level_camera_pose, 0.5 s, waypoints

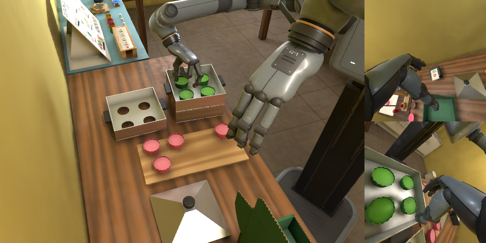R 15 684 861, -8 95 -32, 89 -8 -45, 63, tips 17 7 123, 27 86 125, 6 86 124, -13 40 67. L 132 369 362, 0 100 0, 72 0 70, 96, tips 17 13 122, 29 -106 123, 6 -107 125, -18 -107 121. Base. Camera 840, 0 72 69, 100 0 0
R504671465492595468589492455063t500500500i500500500m500500500r500500500 L533592340500600500572500570096t500500500i500500500m500500500r500500500 B500500500

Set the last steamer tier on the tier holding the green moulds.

R504671465493595468589492455086t500485500i501515500m500514501r500511539
